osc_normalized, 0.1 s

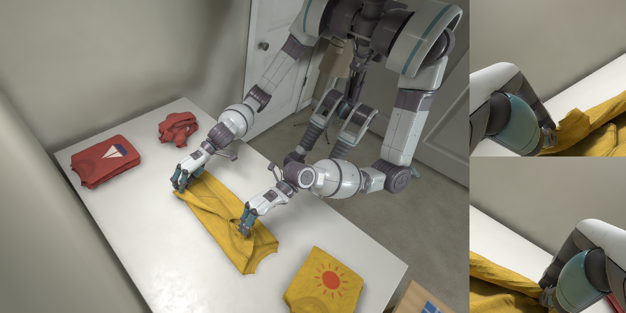R 830 -142 45, 51 0 -86, 86 0 51, 0, tips 17 45 153, 27 62 154, 6 61 153. L 771 139 69, 53 -1 -85, -85 -1 -53, 0, tips 20 -48 154, 25 -66 155, 5 -60 155. Base. Camera 1097 387 841, -49 -48 -73, -74 67 5

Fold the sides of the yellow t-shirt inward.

[-0.014, 0.003, -0.014, -0.003, -0.029, 0.001, 1.00, 0.000, 0.000, 0.000, 0.000, 0.000, 0.000, 0.000, 0.000, 0.000, -0.028, 0.002, -0.040, 0.004, -0.024, -0.003, 1.00, 0.000, 0.000, 0.000, 0.000, 0.000, 0.000, 0.000, 0.000, 0.000, 0.000, 0.000, 0.000]
